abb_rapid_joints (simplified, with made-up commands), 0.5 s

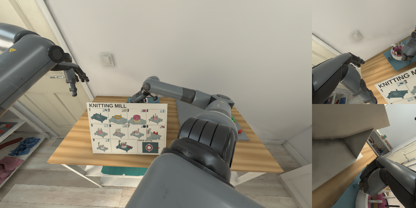R joints -18 70 15 114 88 -60 -40, 470 -440 917, 10 -9 -99, 70 71 1, 13, tips 16 32 123, 24 57 124, 6 66 125, -14 43 56. L joints 94 8 -52 64 68 -75 23, 604 -232 1165, 0 1 -100, -65 76 0, 96, tips 17 13 122, 29 -106 123, 6 -107 125, -18 -107 121. Torso joints 659. Base. Head -58 42. Camera 94 -71 1421, 39 -63 -67, -85 -53 0
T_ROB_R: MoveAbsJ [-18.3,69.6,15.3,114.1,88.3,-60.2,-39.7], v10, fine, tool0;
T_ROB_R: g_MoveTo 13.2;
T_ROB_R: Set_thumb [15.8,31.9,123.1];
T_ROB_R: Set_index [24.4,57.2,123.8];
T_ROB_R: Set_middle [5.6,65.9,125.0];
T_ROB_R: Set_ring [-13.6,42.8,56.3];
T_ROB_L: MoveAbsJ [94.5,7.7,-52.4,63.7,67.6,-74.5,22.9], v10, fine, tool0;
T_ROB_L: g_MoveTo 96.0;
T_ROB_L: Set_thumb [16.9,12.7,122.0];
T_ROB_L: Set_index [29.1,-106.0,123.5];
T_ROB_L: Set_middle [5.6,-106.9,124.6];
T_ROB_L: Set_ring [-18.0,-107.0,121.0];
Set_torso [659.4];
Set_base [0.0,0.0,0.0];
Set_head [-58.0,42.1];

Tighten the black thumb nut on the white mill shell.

T_ROB_R: MoveAbsJ [-15.4,69.8,14.6,110.6,93.0,-63.7,-48.7], v30, fine, tool0;
T_ROB_R: g_MoveTo 0.8;
T_ROB_R: Set_thumb [16.1,30.8,123.1];
T_ROB_R: Set_index [24.5,58.4,123.8];
T_ROB_R: Set_middle [5.6,66.9,125.0];
T_ROB_R: Set_ring [-13.4,42.6,56.6];
T_ROB_L: MoveAbsJ [94.7,7.4,-52.4,63.2,67.6,-74.4,22.7], v10, fine, tool0;
Set_base [-0.1,0.0,0.0];
